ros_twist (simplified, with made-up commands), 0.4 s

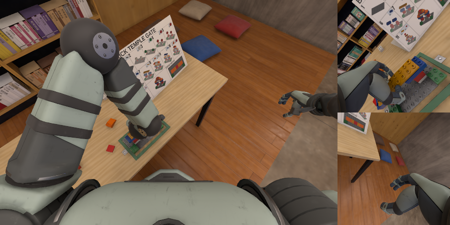R 389 -443 937, -1 1 -100, 98 -18 -1, 44, tips 13 11 104, 20 67 105, 5 68 105, -8 34 55. L 366 126 805, 0 -13 -99, -71 -70 9, 16, tips 14 -19 90, 14 -58 91, 5 -38 53, -9 -36 47. Base. Head 0 62. Camera 115 -1 1422, 47 0 -88, 0 -100 0

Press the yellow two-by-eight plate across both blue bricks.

right_twist: {linear: {x: 0.000, y: 0.000, z: 0.000}, angular: {x: 0.00, y: 0.00, z: 0.00}}
right_gripper: {position: 0.044}
right_thumb: {thumb_x: 0.000, thumb_y: 0.000, thumb_z: 0.000}
right_index: {index_x: 0.000, index_y: 0.000, index_z: 0.000}
right_middle: {middle_x: 0.000, middle_y: 0.000, middle_z: 0.000}
right_ring: {ring_x: 0.000, ring_y: 0.000, ring_z: 0.000}
left_twist: {linear: {x: -0.002, y: -0.001, z: 0.014}, angular: {x: 0.00, y: 0.00, z: 0.00}}
left_gripper: {position: 0.020}
left_thumb: {thumb_x: 0.000, thumb_y: 0.013, thumb_z: 0.002}
left_index: {index_x: -0.001, index_y: -0.017, index_z: 0.003}
left_middle: {middle_x: 0.000, middle_y: 0.000, middle_z: 0.000}
left_ring: {ring_x: 0.000, ring_y: 0.000, ring_z: 0.000}
cmd_vel: {linear: {x: 0.000, y: 0.000}, angular: {z: 0.000}}
head: {pan: 0.00, tilt: 0.00}
